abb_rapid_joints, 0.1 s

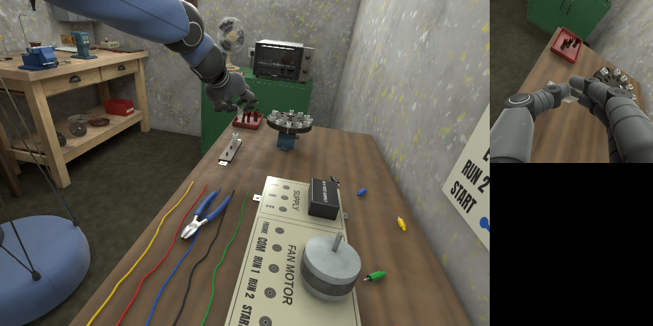R joints 63 65 -84 89 -23 12 122, 895 -409 156, 55 58 -60, 84 -33 44, 4, tips 0 -13 176, 15 5 176, -15 20 178. Torso joints 862. Base. Camera 596 -1157 407, 36 79 -49, 93 -37 8
MoveAbsJ [62.6,65.3,-83.8,89.2,-23.2,12.5,122.2], vmax, fine, tool0;
g_MoveTo 3.6;
Set_thumb [0.0,-13.3,175.9];
Set_index [15.2,5.4,176.2];
Set_middle [-15.2,20.1,178.0];
Set_torso [862.2];
Set_base [0.0,0.0,0.0];

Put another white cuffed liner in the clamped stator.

MoveAbsJ [65.3,61.1,-83.0,84.2,-26.9,13.4,121.9], vmax, fine, tool0;
g_MoveTo 0.0;
Set_thumb [0.0,-7.9,173.9];
Set_index [15.2,5.2,176.1];
Set_middle [-15.2,11.4,175.2];
Set_base [-0.1,0.0,0.0];
